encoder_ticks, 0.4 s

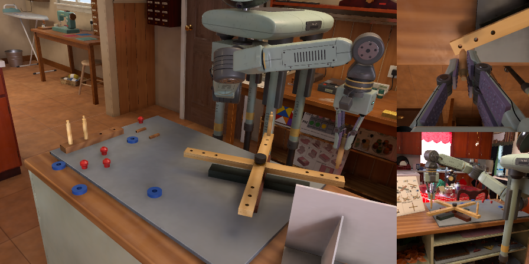R joints -34 117 -84 74 -65 103 107, 371 541 189, 0 -1 -100, 9 -100 1, 11. Torso joints 618. Base. Camera 1207 828 556, -64 -65 -41, -72 69 4
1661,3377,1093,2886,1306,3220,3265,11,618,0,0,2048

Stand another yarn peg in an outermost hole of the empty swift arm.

1658,3371,1088,2886,1298,3209,3263,0,618,0,0,2048
